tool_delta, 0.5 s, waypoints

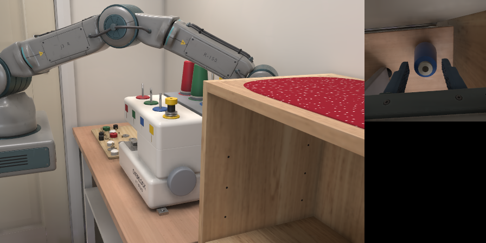R 204 362 837, 9 100 3, 40 -1 -92, 53. Camera 1160, 0 27 96, 100 -2 0

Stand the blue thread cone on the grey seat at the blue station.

R499500510500500500500
